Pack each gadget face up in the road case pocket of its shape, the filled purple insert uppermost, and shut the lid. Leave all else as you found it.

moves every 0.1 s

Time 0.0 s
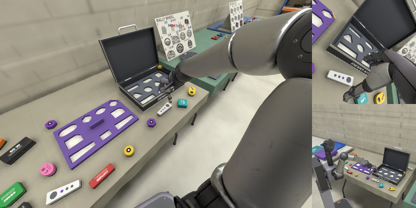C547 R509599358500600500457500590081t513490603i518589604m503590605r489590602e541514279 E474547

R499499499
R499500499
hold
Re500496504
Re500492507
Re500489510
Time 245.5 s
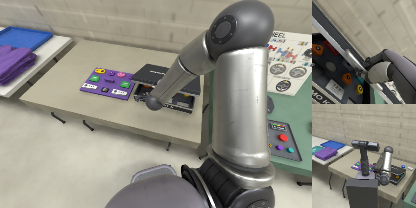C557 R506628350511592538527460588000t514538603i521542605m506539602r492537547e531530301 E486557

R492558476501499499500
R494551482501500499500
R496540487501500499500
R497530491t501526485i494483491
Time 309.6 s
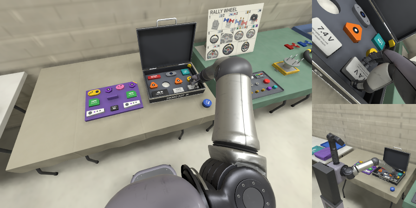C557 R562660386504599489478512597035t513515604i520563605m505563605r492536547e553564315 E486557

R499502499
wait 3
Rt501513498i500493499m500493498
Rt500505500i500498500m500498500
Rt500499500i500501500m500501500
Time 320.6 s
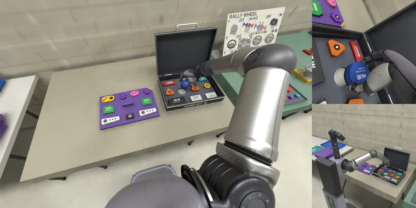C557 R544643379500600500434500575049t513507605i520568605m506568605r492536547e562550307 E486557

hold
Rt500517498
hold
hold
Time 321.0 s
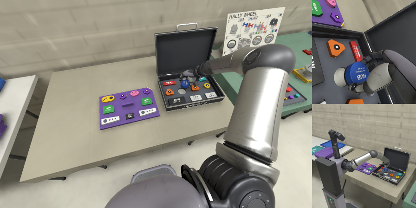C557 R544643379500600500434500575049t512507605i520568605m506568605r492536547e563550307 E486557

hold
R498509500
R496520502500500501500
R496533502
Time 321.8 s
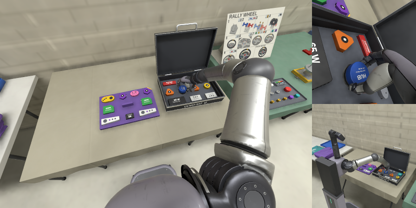C557 R543657380499600499434500575049t512507604i520568606m506568605r492536547e563562311 E486557

R499513499
R500508499
hold
hold
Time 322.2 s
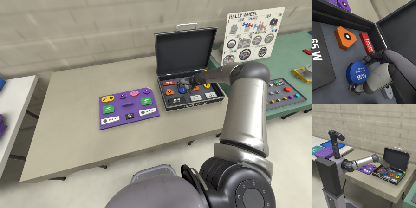C557 R543660380499600500434500575049t512507604i520568606m506568605r492536547e563565311 E486557

hold
Rt501513499i499493499m500493499
Rt500504500i500498500m500498500
Rt500499500i500501500m500501500
Rt500498500i500502500m500502500
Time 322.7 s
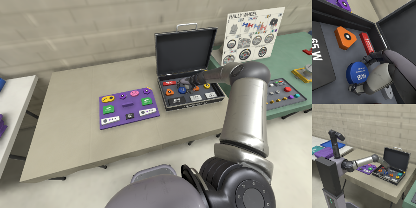C557 R543660380499600500434500575052t512506604i520569606m506570605r492536547e563565311 E486557

Rt500497500i500503500m500503500
Rt500496500i500504500m500504500
R499499499t501494500i500508500m500507500r500499504
Rt501497500r500498505
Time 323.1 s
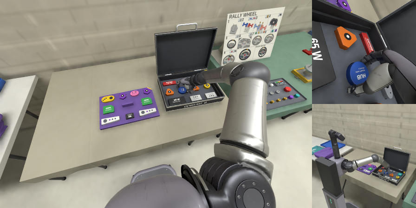C557 R543660380499600500434500575062t512501605i520576606m506575605r492535549e563565311 E486557

Rr500498506
Rr500499505
hold
hold
hold
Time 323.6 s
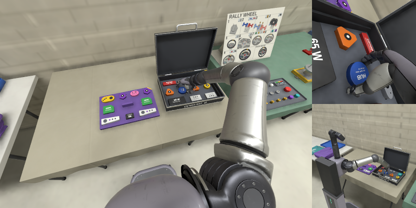C557 R543660380499600500434500575065t512501605i520578606m506578605r492534555e563565311 E486557

hold
R500498499
R500491499
R499481499
R499469499
R499461499
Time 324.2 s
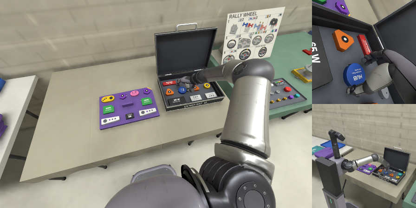C557 R543657380499600500434500575065t512501605i520578606m506578605r492534555e563561310 E486557

R499462499500499499500
R499469499
R499481499
hold
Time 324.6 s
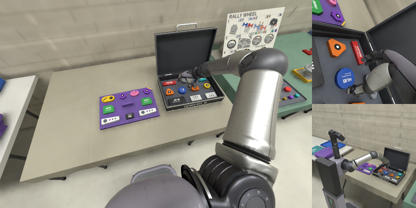C557 R543645380500600500433500575065t512501605i520578606m506578605r492534555e563553309 E486557

R500496499500500500500
hold
hold
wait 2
Rt500497500i499503500m499502500r500499505
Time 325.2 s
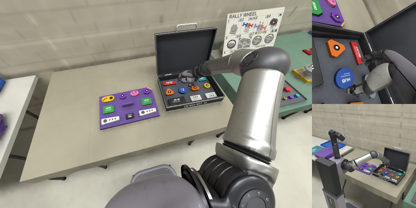C557 R543644380500600500433500575065t512501605i520578606m506578605r492534555e563552308 E486557

Rt500493500i498507500m499506500r499502522
Rt500491499i498506500m498510500r498524543
Rt500492499i498507499m498510500r497547542
Rr499550525
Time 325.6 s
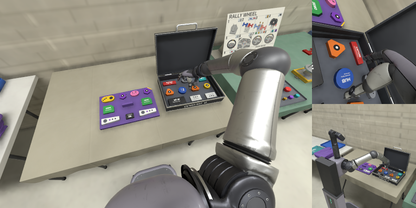C557 R543644380500600500433500575081t512492604i518586605m504587606r490552597e563552308 E486557

Rr500537505
hold
Rr500508498
R492499497500501500500t500512501i500492501m500492500r500492499
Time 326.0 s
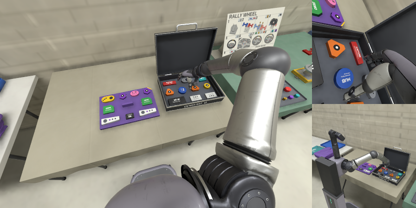C557 R543645380500600500433500575081t512490603i517587605m503589605r490589602e563552308 E486557

R480500493500503500500t500516502i500488501m500488500r500488500
R461501488500506500500t500514501i500490500m500489500r500488500
R443502482500509500500t500511500m500489500r500488500
R429502477500511500500t500509500i500494499m500488500r500488500
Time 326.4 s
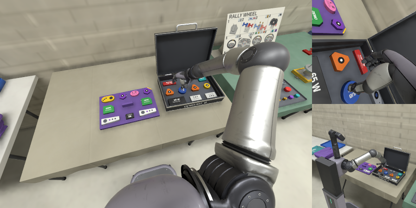C557 R530645376500600500439500579055t512507605i517575606m503575606r490572602e560550308 E486557

R422503474500512500500t500511500i500490500m500488500r500488500
R420503473500512500500t500505500i500489500m500488500r500495500
R419503473500512500500t500503500i500491500m500495500r500495500e461496508
R419503473500512500500t500503500m500496500e456500508
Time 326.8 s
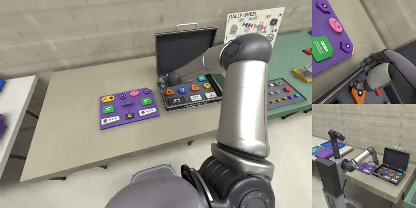C557 R504646368499600500450500587036t512514605i517563606m503563606r490563602e549546310 E486557

R418503473500512500500e449502507
R418504472500512499500t500504499i500497499m500497499e442504504
R418504473500512500500t500502500i500499500m500499500e436505500
R419504473500512500500t500501500e433508495
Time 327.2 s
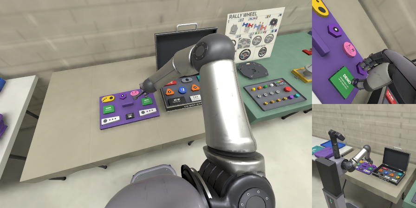C557 R478648360500600500463500593030t512518605i517561605m503561605r490562602e531547312 E486557

R420504473500512500500e434511491
R429507476500510500500
R446511481500508500500
R465512487
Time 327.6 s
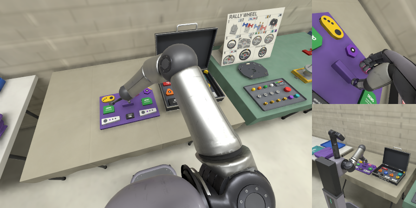C557 R458650354500600500473501596031t512518605i517561606m503561606r490562602e512551310 E486557

hold
R493503497501501501500
hold
hold
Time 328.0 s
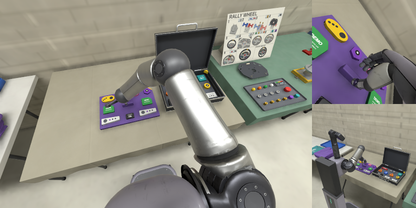C557 R453652352500600500475500597031t512518605i517561606m503561606r490562602e508554309 E486557

hold
R500508500t500501500i500499500m500499500r500497500
R501518500t500506499i500496499m500498499
R501525500t500503500i500497500m500497500
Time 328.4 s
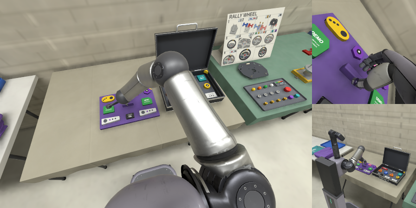C557 R454655353500600500475500597026t513520604i517559605m503560605r490559602e507556309 E486557

R500525500t501507498i500496499m500498499
R500517499500500499500t500499500i500501500m501500500
Ri500501500m500499500
hold
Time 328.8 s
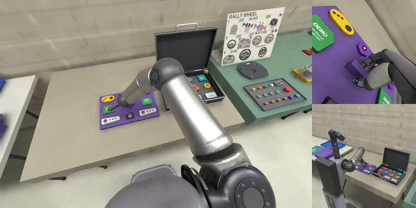C557 R454661352500600500475500597025t513521604i517558605m503558605r490559602e506561310 E486557

hold
hold
Rt500505500i500495500m500495500r500495500
hold
Rm500495500r500495500
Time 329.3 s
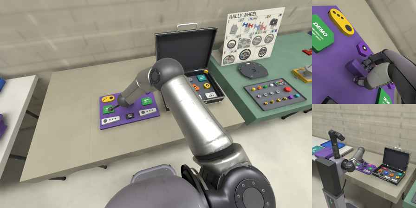C557 R454661352501600500475500597017t513524604i517554605m503554605r490555602e506561310 E486557

Rt500504500i500495500m500495500r500495500
Rt500504500i500495500m500499500r500495500
R500500499i500495500r500495500
Rt500504499i500498499m500498499r500499499
Rt501512496i500494497m500495498r500497499
Rt502519493i500490496m500493498r500496498
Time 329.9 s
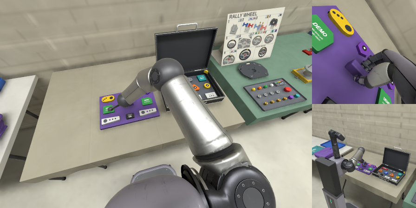C557 R454661353500600500475500597013t513527605i517552606m503552605r490552603e506561310 E486557

Rt502520492i500489496m501493497r500496499
Ri499488496m501493497
Ri499488496
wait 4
R500496499
R500491499
R500483499
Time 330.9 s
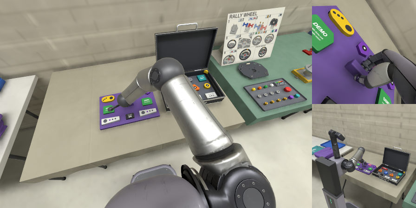C557 R454661352501600500475501597011t513528604i517551605m504551605r489551603e506561310 E486557

R500473500
R500462499
R500451499
R503447499
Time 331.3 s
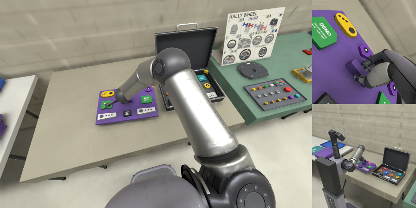C557 R454651352500600500475500597011t514528604i517551605m504551605r489550602e508553308 E486557

R507445499
R516455498
R524471497
R528485497
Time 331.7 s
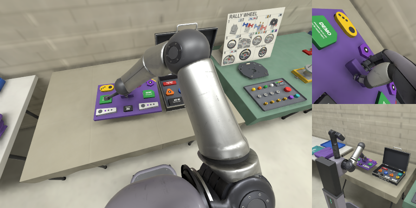C557 R459637352500600500475500597011t514528604i517551605m504551605r489550602e514542306 E486557

R526494497t499520492m500494498r500497499
R519496497
hold
R504497498
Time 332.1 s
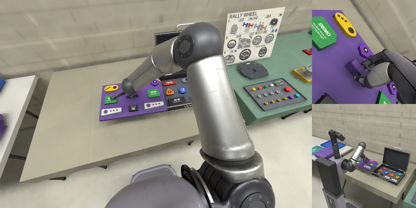C557 R465636352500600500475500597011t514528604i517551605m503551605r489550602e519539305 E486557

hold
hold
hold
hold
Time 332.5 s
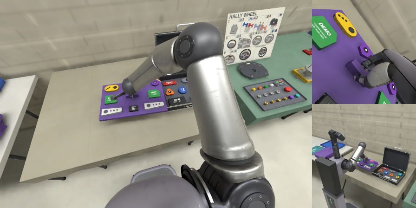C557 R465636352500600500475500597011t514528604i517551605m503551605r489550602e519539306 E486557

hold
R500497498
hold
hold
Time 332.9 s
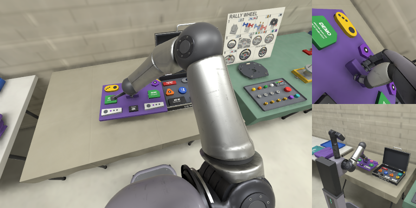C557 R465637351500600500475500597011t514528604i517551605m503551605r489550602e519539306 E486557

Rt498520492r501497499
hold
hold
B500497500
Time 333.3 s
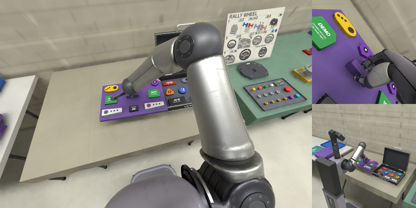C557 R465637351501600500475500597011t513528604i517551605m503551605r490550602e519539306 E486557

B501490499
R501497499500501500500 B502479498
B502467497
B503457496
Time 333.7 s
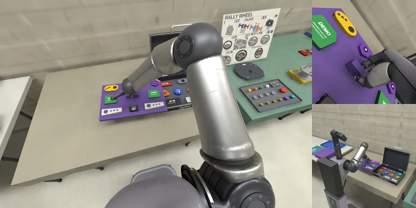C557 R466637352501600500476500597011t513528604i517551605m503551605r490550602e520539306 E486557

B503449495
B504442495
B504437495
B505434494
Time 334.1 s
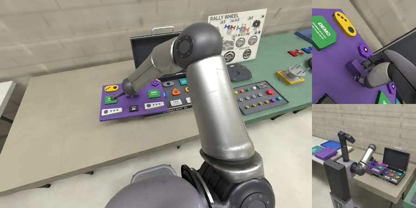C557 R465637352501600500476500597011t513528604i517551605m503551605r490550602e516539305 E486557

B505433494
B505433494
B504436494
B504441494
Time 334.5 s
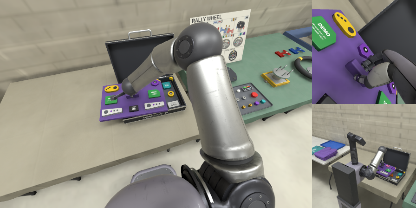C557 R465637351500600500476500597011t513528604i517551605m503551605r490550602e515539304 E486557

B503449495
B503457496
B502466497
B502476498
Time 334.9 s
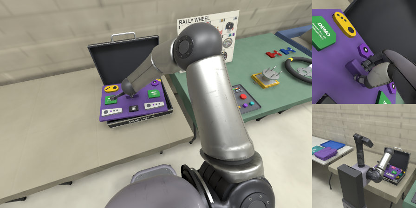C557 R465637351500600500476500597011t513528604i517551605m503551605r490550602e518539305 E486557

B501488499
hold
hold
hold
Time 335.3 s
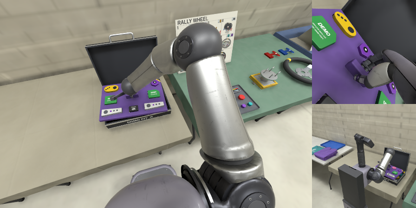C557 R465637351501600500476500597011t513528604i517551605m503551605r490550602e519539306 E486557

hold
hold
hold
hold
